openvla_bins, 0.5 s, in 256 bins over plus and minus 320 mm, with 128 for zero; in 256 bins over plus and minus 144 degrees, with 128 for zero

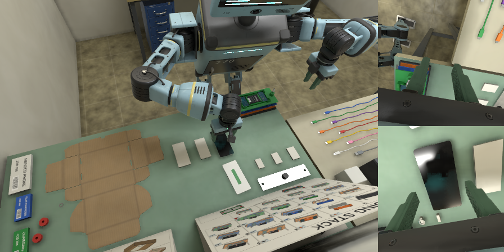R 144 45 918, 1 53 85, -96 25 -15, 74. L 517 -184 929, 0 53 85, 28 82 -51, 36. Base. Camera 867, 0 -52 -85

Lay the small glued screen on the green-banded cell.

128 137 142 128 128 128 172 128 128 128 128 128 128 84 128 128 128
